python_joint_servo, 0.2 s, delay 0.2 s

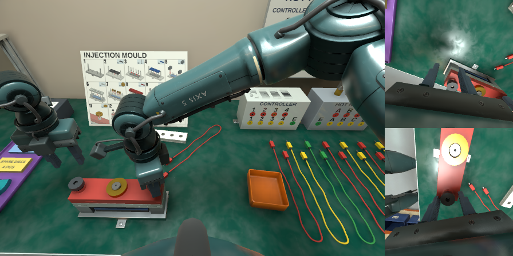R joints 110 -7 -114 95 -71 63 163, 347 95 126, 0 0 -100, 94 35 0, 44. L joints 111 69 -119 115 -87 79 -125, 400 322 143, 0 1 -100, 19 -98 -1, 46. Torso joints 374. Base. Head 0 43. Camera 112 0 527, 73 0 -68, 0 -100 0
right.servo_j([1.915, -0.114, -1.997, 1.662, -1.234, 1.101, 2.837])
right.gripper.move(0.044)
left.servo_j([1.945, 1.197, -2.073, 2.006, -1.518, 1.382, -2.178])
left.gripper.move(0.046)
torso.move(0.374)
base.move(0.000, 0.000, 0.000)
head.move(0.000, 0.749)

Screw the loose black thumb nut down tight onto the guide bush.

right.servo_j([1.859, -0.094, -1.947, 1.661, -1.299, 1.162, 2.216])
right.gripper.move(0.045)
